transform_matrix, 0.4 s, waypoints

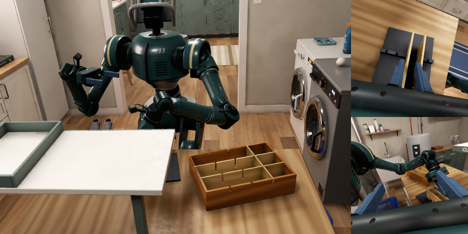R 353 -67 1177, -4 100 -7, 100 5 9, 110. L 507 116 985, 31 -55 -78, -87 -48 -1, 22. Base. Camera 1417 771 1632, -80 -41 -44, -42 90 -7
right matrix: -0.090 0.995 -0.042 0.353 0.065 0.048 0.997 -0.067 0.994 0.087 -0.069 1.177; gripper: 0.110
left matrix: 0.374 -0.875 0.309 0.507 -0.682 -0.485 -0.548 0.116 0.629 -0.005 -0.777 0.985; gripper: 0.022
base: 0.000 0.000 0.000

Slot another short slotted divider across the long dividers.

right matrix: -0.090 0.995 -0.042 0.354 0.066 0.048 0.997 -0.067 0.994 0.087 -0.070 1.177
left matrix: 0.381 -0.875 0.299 0.508 -0.685 -0.484 -0.544 0.118 0.621 0.003 -0.784 0.934
